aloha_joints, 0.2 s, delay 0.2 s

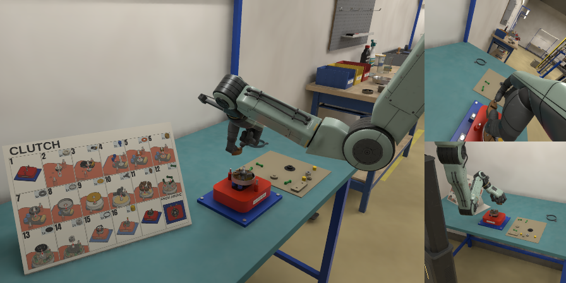R joints -36 14 94 -41 -106 95, 562 174 161, 16 3 -99, 36 -93 3, 13, tips 23 34 129, 24 77 132, 8 54 76, -13 52 67. Torso joints 841. Base. Camera -225 694 587, 81 -43 -39, -46 -89 3
[-0.621, 0.252, 1.633, -0.724, -1.849, 1.655, 0.11, 0.023, 0.034, 0.129, 0.024, 0.077, 0.132, 0.008, 0.054, 0.076, -0.013, 0.052, 0.067, 0.841, 0.000, 0.000, 0.000]

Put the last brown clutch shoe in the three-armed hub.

[-0.618, 0.256, 1.624, -0.722, -1.846, 1.654, 0.00, 0.024, 0.043, 0.125, 0.025, 0.066, 0.127, 0.008, 0.053, 0.077, -0.013, 0.052, 0.068, 0.841, -0.065, 0.000, 0.000]
